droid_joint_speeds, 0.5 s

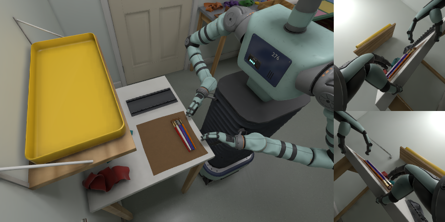R joints 24 49 -79 125 -48 -63 115, 344 -59 16, 61 36 -71, 61 36 71, 60, tips 13 3 105, 18 76 105, 3 76 105. L joints -13 35 -36 126 -51 -16 74, 346 105 16, 61 -35 -71, -61 35 -71, 60, tips 13 -3 104, 18 -76 105, 3 -76 105. Torso joints 227. Base. Camera 676 338 709, -26 -54 -80, -92 40 3

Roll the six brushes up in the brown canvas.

[0.00, -0.04, 0.01, -0.14, -0.09, 0.06, 0.09, 0.25, 0.000, 0.000, 0.000, 0.000, 0.000, 0.000, 0.000, 0.000, 0.000, -0.01, -0.11, 0.07, -0.14, -0.13, 0.16, 0.00, 0.26, 0.000, 0.000, 0.000, 0.000, 0.000, 0.000, 0.000, 0.000, 0.000, 0.000, 0.000, 0.000, 0.000]
